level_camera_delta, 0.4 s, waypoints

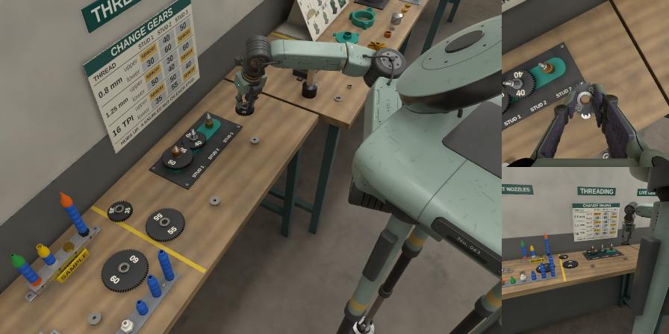R -22 873 1039, -16 94 28, 86 -1 51, 28. Base. Camera 1015, 0 76 65, 100 0 0

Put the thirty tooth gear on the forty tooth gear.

R350473440500476500489 B500500500
